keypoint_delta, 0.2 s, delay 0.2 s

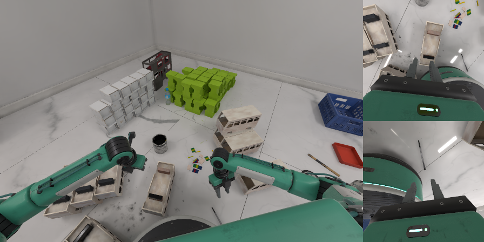R 201 729 238, 18 92 -36, 91 -1 41, 40. L -196 600 304, 5 98 20, 98 0 -20, 32. Head -11 45. Camera 1034, 0 71 71, 100 0 0

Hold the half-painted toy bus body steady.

R500540500 L500540500 E500500
